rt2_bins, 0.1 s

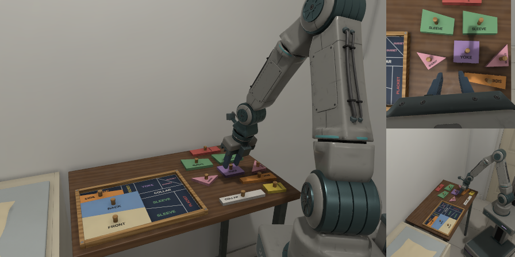R 204 -429 85, 17 -30 -94, -86 -50 0, 36. Base. Camera 340 449 554, 0 -93 -36, -100 -1 2

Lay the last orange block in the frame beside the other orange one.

0 108 123 126 128 128 125 171 128 128 128
